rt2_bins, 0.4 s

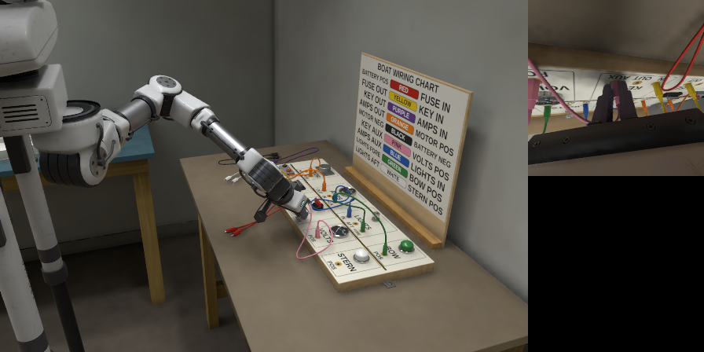R 781 102 49, 57 32 -76, -50 87 -1, 11. Base. Camera 351 -925 700, 27 86 -43, 95 -30 -1

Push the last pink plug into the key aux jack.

0 128 128 129 128 128 128 202 128 128 128
